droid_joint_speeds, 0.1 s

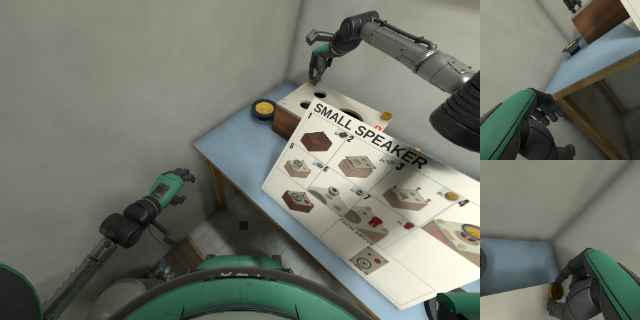R joints 88 29 -83 43 75 -51 12, 736 -276 151, 0 -1 -100, 100 8 0, 16, tips 15 24 124, 16 65 126, 6 44 69, -10 41 62, -22 41 56. L joints -32 33 -7 128 14 -22 7, 369 166 -6, 39 -15 -91, -84 35 -41, 46, tips 15 -17 124, 21 -77 125, 4 -77 125, -13 -77 121, -27 -79 109. Torso joints 263. Base. Head 0 50. Camera 122 -10 527, 56 1 -83, 0 -100 -1

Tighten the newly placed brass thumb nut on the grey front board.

[0.00, 0.00, 0.00, 0.00, 0.00, 0.00, 0.00, 0.86, -0.056, 0.032, 0.001, 0.057, -0.025, 0.002, 0.000, 0.000, 0.000, 0.000, 0.000, 0.000, 0.000, 0.000, 0.000, 0.00, 0.00, 0.00, 0.00, 0.00, 0.00, 0.00, 0.52, 0.000, 0.000, 0.000, 0.000, 0.000, 0.000, 0.000, 0.000, 0.000, 0.000, 0.000, 0.000, 0.000, 0.000, 0.000, 0.000, 0.000, 0.000, 0.00, 0.00, 0.00]
